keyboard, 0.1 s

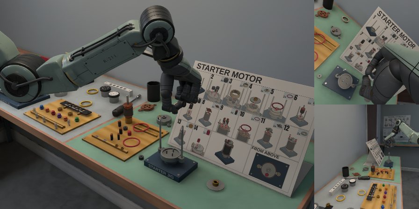R 47 392 790, -6 99 -14, 64 15 76, 1, tips 22 41 129, 24 68 131, 8 54 76, -13 52 68. Base. Camera 580, 0 42 91, 100 1 0

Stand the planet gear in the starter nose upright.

> f11 w3 q4 x1
